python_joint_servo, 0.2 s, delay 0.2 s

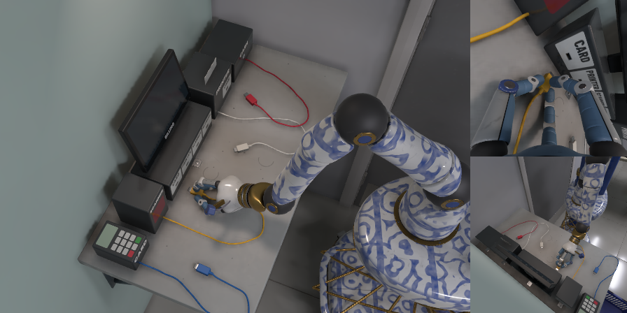R joints -2 39 4 124 34 -43 46, 626 -47 19, 78 -31 -54, -7 -91 42, 14, tips 0 -17 146, 9 5 144, -14 10 147. Torso joints 470. Camera 493 611 1300, 3 -51 -86, -100 -6 0
arm.servo_j([-0.027, 0.673, 0.062, 2.162, 0.601, -0.754, 0.808])
arm.gripper.move(0.014)
arm.move_thumb(0.000, -0.017, 0.146)
arm.move_index(0.009, 0.005, 0.144)
arm.move_middle(-0.014, 0.010, 0.147)
torso.move(0.470)

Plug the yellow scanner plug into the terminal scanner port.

arm.servo_j([-0.028, 0.666, 0.059, 2.164, 0.605, -0.747, 0.803])
arm.gripper.move(0.000)
arm.move_thumb(0.000, -0.008, 0.143)
arm.move_index(0.003, 0.002, 0.141)
arm.move_middle(-0.003, -0.001, 0.140)
